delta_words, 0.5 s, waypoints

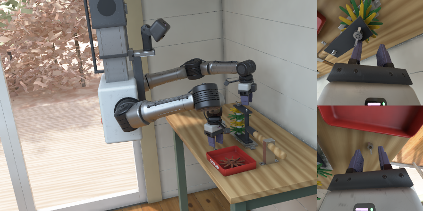R 199 820 1717, 0 100 0, -80 0 -60, 40. L 382 677 1865, 0 100 0, 53 0 85, 39. Base. Camera 868, -3 33 94, 100 10 0

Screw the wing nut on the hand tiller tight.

R right 0 L left 40 near 5 ccw 3 tipright 1 open 1 B500500500
